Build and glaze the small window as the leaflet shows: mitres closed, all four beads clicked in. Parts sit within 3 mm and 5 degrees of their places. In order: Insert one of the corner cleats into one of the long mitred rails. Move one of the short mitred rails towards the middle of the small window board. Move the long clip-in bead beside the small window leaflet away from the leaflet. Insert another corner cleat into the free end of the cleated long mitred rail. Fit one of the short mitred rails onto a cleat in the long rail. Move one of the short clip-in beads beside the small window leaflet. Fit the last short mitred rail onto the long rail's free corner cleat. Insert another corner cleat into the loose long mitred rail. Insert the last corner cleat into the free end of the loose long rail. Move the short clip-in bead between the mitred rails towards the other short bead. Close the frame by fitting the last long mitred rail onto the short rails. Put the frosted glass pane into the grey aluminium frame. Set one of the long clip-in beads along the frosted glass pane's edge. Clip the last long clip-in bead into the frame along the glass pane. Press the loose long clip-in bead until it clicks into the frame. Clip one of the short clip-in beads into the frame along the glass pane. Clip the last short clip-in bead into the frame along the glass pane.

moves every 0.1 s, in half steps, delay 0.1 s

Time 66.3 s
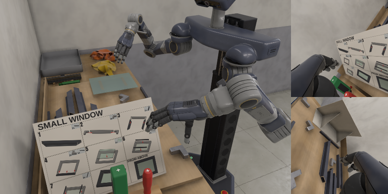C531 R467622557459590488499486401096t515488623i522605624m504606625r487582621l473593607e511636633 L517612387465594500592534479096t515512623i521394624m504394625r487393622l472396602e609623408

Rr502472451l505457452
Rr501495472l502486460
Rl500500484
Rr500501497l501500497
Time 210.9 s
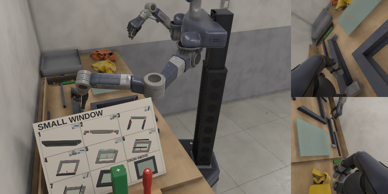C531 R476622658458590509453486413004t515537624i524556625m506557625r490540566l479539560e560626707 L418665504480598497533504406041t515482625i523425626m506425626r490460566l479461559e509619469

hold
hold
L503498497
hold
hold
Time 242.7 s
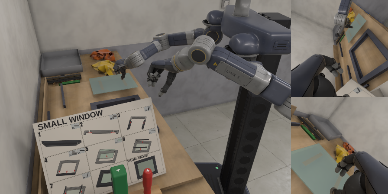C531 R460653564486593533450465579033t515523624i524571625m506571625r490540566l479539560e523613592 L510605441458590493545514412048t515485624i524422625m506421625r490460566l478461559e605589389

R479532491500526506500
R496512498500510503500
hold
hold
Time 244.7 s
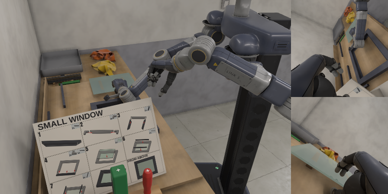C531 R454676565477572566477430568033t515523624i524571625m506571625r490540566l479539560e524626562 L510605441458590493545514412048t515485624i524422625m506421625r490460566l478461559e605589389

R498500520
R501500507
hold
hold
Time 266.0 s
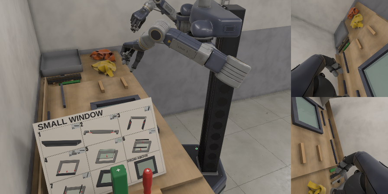C531 R482606645458591508452485413033t515522624i524571625m507571625r490540566l479539560e568609691 L480605495458590493545514412048t515485624i524422625m506421625r490460566l478461559e577589439

B518469500
B513478500
B507488500
hold
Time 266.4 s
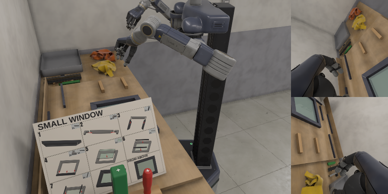C531 R475606658458591508452485413033t515522624i524571625m507571625r490540566l479539560e560609706 L473605508458590493545514412048t515485624i524422625m506421625r490460566l478461559e569589454

hold
hold
hold
hold
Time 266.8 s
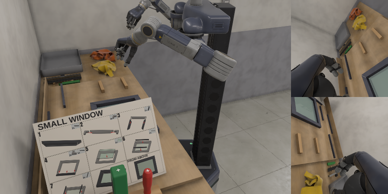C531 R476605657458590508452486413033t515522624i524571625m507571625r490540566l479539560e560609706 L474605506458590493545515412048t515485624i524422625m506421625r490460566l478461559e569589455

R498502504500500500500
hold
hold
hold
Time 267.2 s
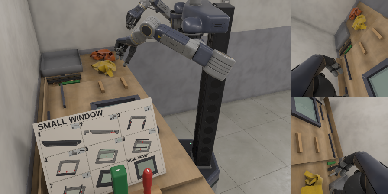C531 R475606657458591508452486413033t515522624i524571625m507571625r490540566l479539560e559609706 L473605507458590493545514412048t515485624i524422625m506421625r490460566l478461559e569589455

R504498499
R501500502 L494510505499502498500t500507500i500492500m500493500
L477530514496504495500t500511500i500489500m500489500
L464550522496504493500
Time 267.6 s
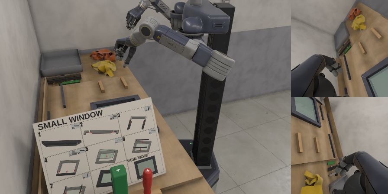C531 R475606657458590508452486413033t515522624i524571625m507571625r490540566l479539560e559609706 L472607508458591493545513411055t515488624i524418626m506418625r490460566l478461559e568589455

L451568528494506490500m500495500e430494494
L445580533493508488500e417494497
L445584533494508490500e416500503
L446586532492508491500e417508507
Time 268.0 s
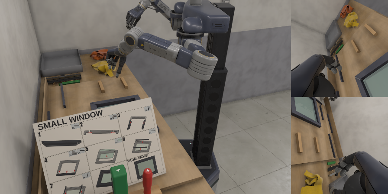C531 R475606657458591508452486413033t515522624i524571625m507571625r490540566l479539560e559609706 L460623514466594491541506409070t515496624i524411625m506411625r490460566l478461559e552588453

L448588531492508491500e412518514
L450590531492506491500e418522517
Re500500500 L452592530492506491500e420528523
L453592529494506492500e422532529
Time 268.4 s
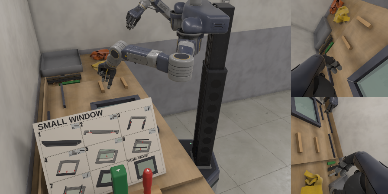C531 R475606657458590508452486413033t515522624i524571625m507571625r490540566l479539560e559609706 L449643521474596487536497407070t515496624i524411625m506411625r490460566l478461559e533591456

L455590527494506492500e430536532
L460580523495504494500e437536534
L471562519496504495500
L485542510497502497500
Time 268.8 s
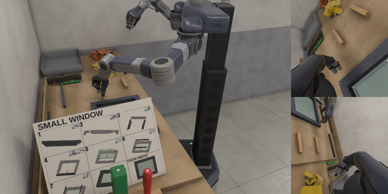C531 R475606657458591508452486413033t515522624i524571625m507571625r490540566l479539560e560609706 L439663526479596483532491406070t515496624i524411625m506411625r490460566l478461559e517598462

L494516502
R503498497
hold
hold
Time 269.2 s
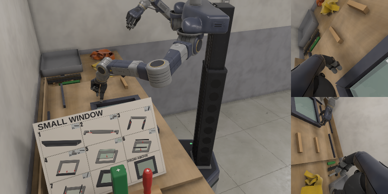C531 R475606657458590508452486413033t515522624i524571625m507571625r490540566l479539560e560609706 L437666527480597483531490406070t515496624i524411625m506411625r490460566l478461559e514602465

L501518502
L501538502
L502544499
L503538497e498516504
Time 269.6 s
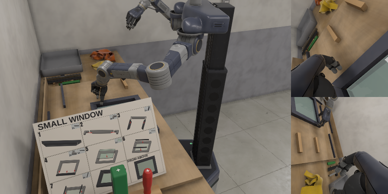C531 R475606657458591508452486413033t515522624i524571625m507571625r490540566l479539560e560609706 L437672527480597483531490405070t515496624i524411625m506411625r490460566l478461559e514604465

L503522495
L504506489
L507500486
L505498488
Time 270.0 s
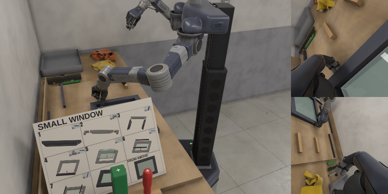C531 R475606657458591508452486413033t515522624i524571625m507571625r490540566l479539560e559609706 L438676526480597483531490405071t515496624i524410625m506410625r490460566l478461559e514607465

L504498492
Li499502500
L501498502
L499498508m500502500
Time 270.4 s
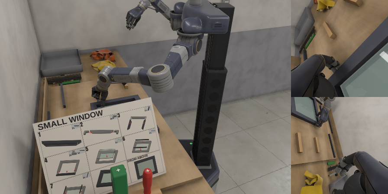C531 R475606657458591508452486413033t515522624i524571625m507571625r490540566l479539560e559609706 L438676525480597483531490406071t515496624i524410625m506410625r490460566l478461559e515607465

L499500511
L499500511
Lm500499500
L501498502i500499500m500499500
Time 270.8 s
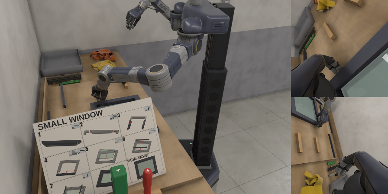C531 R475606657458591508452486413033t515522624i524571625m507571625r490540566l479539560e559609706 L437676527480597483531490406070t515496624i523411625m506411625r490460566l478461559e514607466

hold
hold
L503498495
L505498488
L507500484
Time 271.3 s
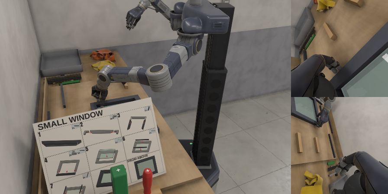C531 R475606657458591508452486413033t515522624i524571625m507571625r490540566l479539560e559609706 L437676526480596483531490406071t515496624i523411625m506410625r490460566l478461559e514607465

L506500485
L505500491
L503500495i501503500m500502500
L501500502m500503500
